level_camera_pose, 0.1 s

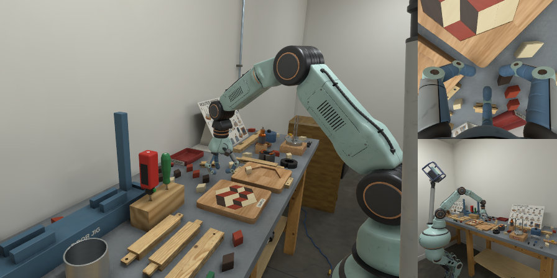R 54 430 980, 1 100 1, -96 1 28, 45, tips 0 -30 132, 27 15 133, -27 15 133. Base. Camera 487, 1 29 96, 100 -2 0
R514607495501600501404501528045t500500500i500500500m500500500 B500500500

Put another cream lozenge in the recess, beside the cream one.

R505608488500600500412500548045t500499501m499500500
